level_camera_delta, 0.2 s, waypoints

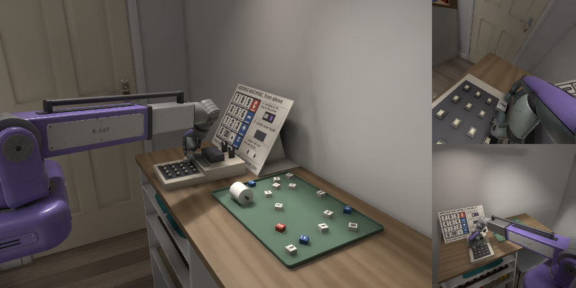R -129 503 1229, -17 98 -13, -37 6 93, 10, tips 18 26 104, 18 69 105, 7 34 78, -8 29 69, -18 31 61. Base. Camera 558, -1 34 94, 100 4 0

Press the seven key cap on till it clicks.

R505500490490498496504t499497499i500502500m499502507r499501504l500501508 B500499500
